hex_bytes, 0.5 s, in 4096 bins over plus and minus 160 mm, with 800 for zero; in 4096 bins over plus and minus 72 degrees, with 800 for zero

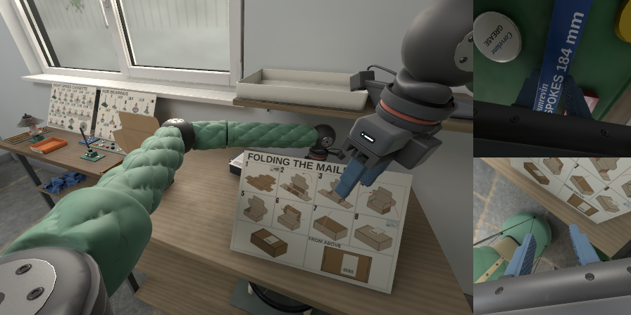R 190 211 262, -9 98 18, 88 0 47, 48. L 303 534 669, 0 100 0, -28 0 -96, 33. Base. Camera 1325, 0 52 85, 100 1 0

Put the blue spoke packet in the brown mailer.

8087F07FE8008008008FF3A5A6C6848868E6801CD5800800800
